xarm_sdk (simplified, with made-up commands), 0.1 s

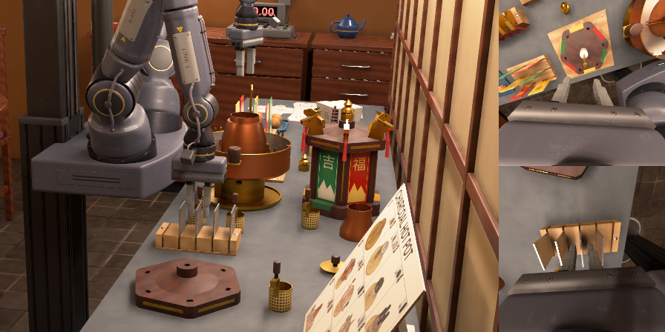R 273 -298 83, 0 0 -100, -100 1 0, 20. L 283 342 286, 0 0 -100, -41 -91 0, 44. Base. Camera 560 -1842 651, -11 95 -28, 99 13 4
right.set_servo_cartesian([272.8, -297.6, 82.7, 179.9, 0.0, -90.6])
right.set_gripper_position(158)
left.set_servo_cartesian([283.0, 342.3, 286.4, -179.9, -0.1, -24.4])
left.set_gripper_position(340)
base.move(0.0, 0.0, 0.0)

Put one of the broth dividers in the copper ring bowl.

right.set_servo_cartesian([272.8, -297.9, 82.3, 180.0, 0.0, -90.5])
right.set_gripper_position(3)
left.set_servo_cartesian([283.1, 342.3, 286.4, -179.8, -0.1, -24.4])
base.move(0.0, -0.1, 0.0)
